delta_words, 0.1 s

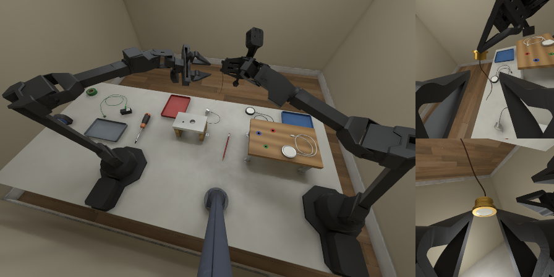R 82 315 545, -38 33 86, -91 -29 -29, 34. L 1 330 538, 93 32 19, 4 43 -90, 42. Camera 1434, 0 85 53, 100 0 0

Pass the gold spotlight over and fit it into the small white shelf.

R left 12 up 3 near 16 ccw 4 tipright 2 close 10 L left 32 down 4 near 19 tipleft 1 close 1
